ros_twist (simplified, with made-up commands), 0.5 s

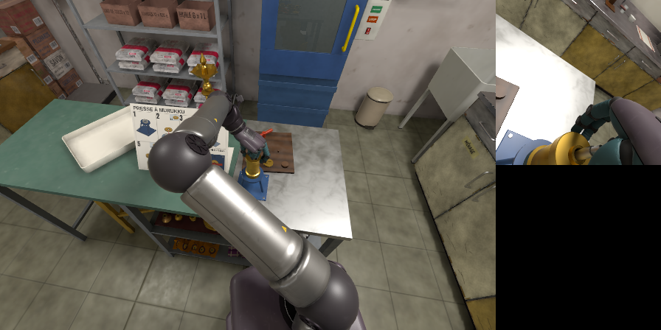R 530 70 199, -4 2 -100, -43 -90 0, 51, tips 15 11 124, 23 77 126, 6 78 125, -10 43 55, -22 42 51. Base. Head -6 52. Camera 17 147 810, 61 -7 -79, -10 -99 0

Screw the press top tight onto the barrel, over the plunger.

twist: {linear: {x: 0.002, y: 0.002, z: -0.001}, angular: {x: 0.00, y: 0.00, z: 1.57}}
gripper: {position: 0.067}
thumb: {thumb_x: 0.000, thumb_y: -0.026, thumb_z: 0.000}
index: {index_x: 0.001, index_y: 0.027, index_z: 0.000}
middle: {middle_x: 0.000, middle_y: 0.028, middle_z: 0.002}
ring: {ring_x: 0.000, ring_y: -0.004, ring_z: 0.013}
little: {little_x: 0.001, little_y: -0.004, little_z: 0.010}
cmd_vel: {linear: {x: 0.000, y: 0.000}, angular: {z: 0.000}}
head: {pan: 0.00, tilt: 0.00}
